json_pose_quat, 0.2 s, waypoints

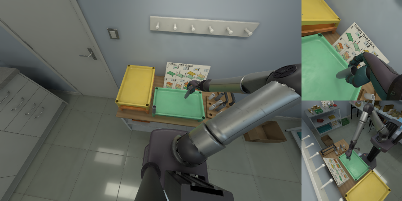R 533 -95 255, 0 0 -100, 95 30 0, 25, tips 15 24 124, 24 64 126, 7 65 125, -10 43 56, -22 42 51. Base. Camera 7 161 959, 48 7 -88, 14 -99 0
{"arm": {"position": [0.533, -0.095, 0.255], "rotation": [0.002, -0.592, -0.806, 0.001], "gripper": 0.025, "thumb": [0.015, 0.024, 0.124], "index": [0.024, 0.064, 0.126], "middle": [0.007, 0.065, 0.125], "ring": [-0.010, 0.043, 0.056], "little": [-0.022, 0.042, 0.051]}, "base": [0.000, 0.000, 0.000]}

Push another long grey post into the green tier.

{"arm": {"position": [0.572, 0.018, 0.261], "rotation": [-0.001, -0.598, -0.802, 0.001], "gripper": 0.011, "thumb": [0.016, 0.041, 0.120], "index": [0.022, 0.056, 0.123], "middle": [0.006, 0.057, 0.122], "ring": [-0.011, 0.043, 0.056], "little": [-0.021, 0.042, 0.051]}, "base": [-0.001, 0.000, 0.000]}
